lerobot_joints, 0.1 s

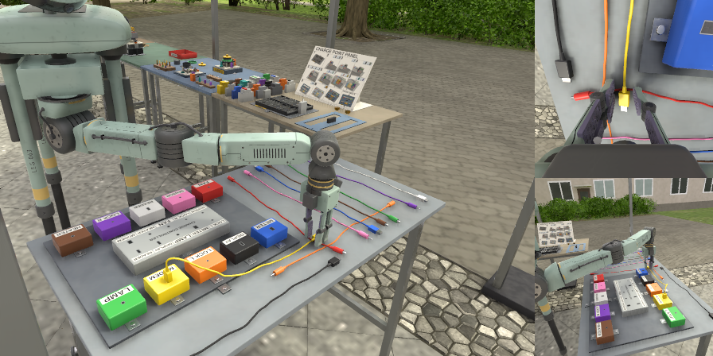R joints -38 95 -91 28 -87 94 -48, 663 564 26, 0 0 -100, -91 -42 0, 30. Torso joints 618. Base. Camera 1397 118 628, -82 34 -46, 37 93 3
{"j1.pos": -38.0, "j2.pos": 94.8, "j3.pos": -90.9, "j4.pos": 28.2, "j5.pos": -86.8, "j6.pos": 93.7, "j7.pos": -48.3, "grip.pos": 25, "t1.pos": 617.6, "forward.pos": 0.0, "left.pos": 0.0, "turn_left.pos": 0.0}

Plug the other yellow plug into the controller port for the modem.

{"j1.pos": -37.9, "j2.pos": 94.2, "j3.pos": -91.0, "j4.pos": 28.4, "j5.pos": -86.9, "j6.pos": 93.0, "j7.pos": -48.3, "grip.pos": 25, "t1.pos": 617.6, "forward.pos": -0.1, "left.pos": 0.1, "turn_left.pos": 0.0}
